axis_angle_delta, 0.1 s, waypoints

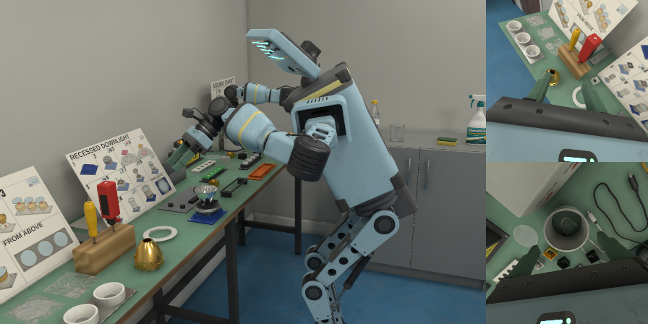R 554 -576 120, 1 0 -100, -66 -75 0, 110. L 480 524 276, 63 41 -65, 55 -84 0, 60. Base. Camera 34 1678 647, 20 -94 -29, -98 -19 -3

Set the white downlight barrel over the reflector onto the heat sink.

right position: 0.6 -0.7 -3.0; rotation: 0.04 -0.69 0.72 0.1
left position: 0.1 0.0 0.0; rotation: -0.44 -0.15 -0.89 0.8
